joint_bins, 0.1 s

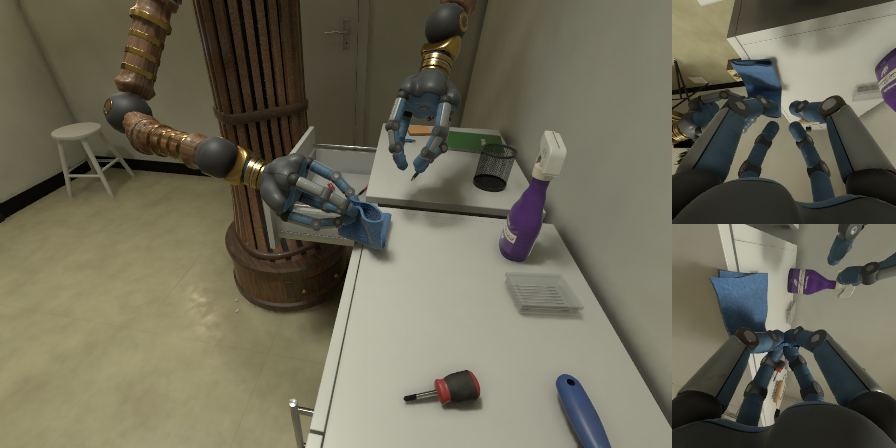R joints 82 34 -96 100 80 -29 -7, 765 -192 875, 73 63 -27, 59 -38 72, 5, tips 0 -13 179, 12 0 179, -3 12 178, -13 2 179. L joints 27 99 -122 98 77 -18 -19, 771 -45 941, 34 -54 -77, 30 84 -46, 28, tips 0 24 179, 24 0 179, 0 -24 179, -24 0 179. Torso joints 352. Camera 1188 -504 1223, -67 45 -59, 56 83 -1

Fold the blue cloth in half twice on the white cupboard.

128 130 125 130 123 130 122 0 128 128 128 128 128 128 128 128 128 128 128 128 128 128 128 128 128 128 128 37 128 128 128 128 128 128 128 128 128 128 128 128 128
